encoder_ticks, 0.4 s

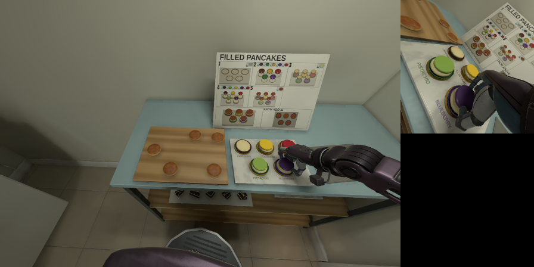R joints 82 72 -99 122 67 -41 20, 440 -201 37, 0 1 -100, 79 61 1, 27, tips 13 13 91, 13 68 92, 5 38 53, -9 36 47, -18 35 43. Torso joints 641. Base. Camera 124 18 507, 61 18 -77, 28 -96 0
2976,2871,920,3432,2805,1583,2270,27,13,13,91,13,68,92,5,38,53,-9,36,47,-18,35,43,641,0,0,2048

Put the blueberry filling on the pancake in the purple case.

2962,2867,916,3425,2794,1597,2269,12,13,21,89,14,60,91,5,38,53,-9,36,47,-18,35,44,641,0,0,2048
